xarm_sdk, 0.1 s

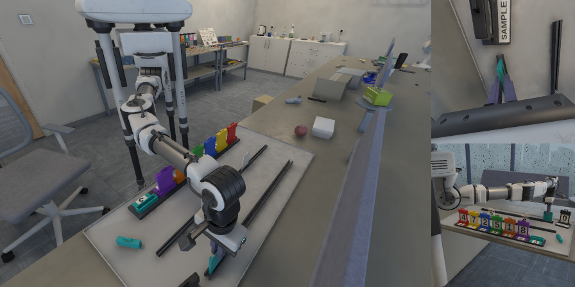R 931 -40 75, -1 -1 -100, -91 -42 1, 7. Base. Camera 1147 -172 567, -73 39 -56, 46 89 2
arm.set_servo_cartesian([931.1, -40.1, 75.1, 179.5, -0.2, -65.4])
arm.set_gripper_position(53)
base.move(0.0, 0.0, 0.0)

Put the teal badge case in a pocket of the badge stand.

arm.set_servo_cartesian([923.1, -43.2, 94.1, 179.6, -0.2, -65.4])
arm.set_gripper_position(32)
base.move(-0.1, 0.1, 0.0)
